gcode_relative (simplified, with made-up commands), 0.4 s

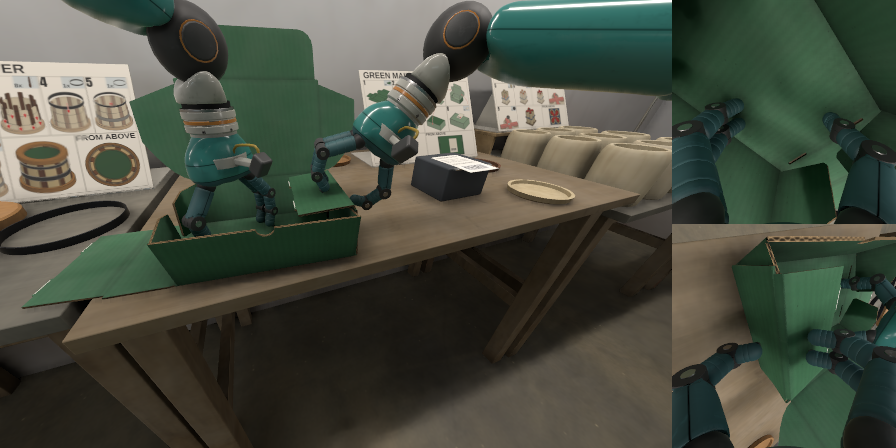R 506 -110 848, 16 57 -81, 2 82 58, 43, tips 0 -30 129, 12 31 131, -12 29 130. L 522 46 799, 1 -1 -100, -70 71 -1, 86, tips 0 52 146, 12 -51 147, -12 -51 146. Base. Head -15 31. Camera 189 -23 993, 83 -22 -51, -26 -97 0

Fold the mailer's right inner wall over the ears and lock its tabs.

T1 G91 G1 X-0.9 Y-9.5 Z-3.9 A0.0 B-0.1 C-0.3 S43.0
T1 M100 (index) 0.0 -1.1 -0.1
T2 G91 G1 X0.5 Y0.3 Z20.2 A0.0 B0.0 C0.0 S80.7
